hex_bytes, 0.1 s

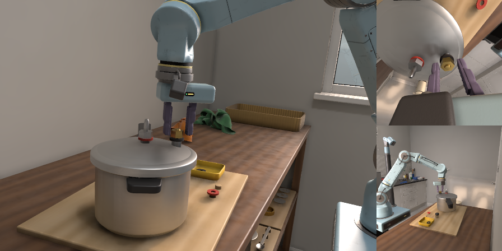R -23 142 624, -1 100 0, 94 1 33, 32. Camera 335, 2 21 98, 100 -8 0

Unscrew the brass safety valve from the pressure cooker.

8298007FE8087FAAC78C9
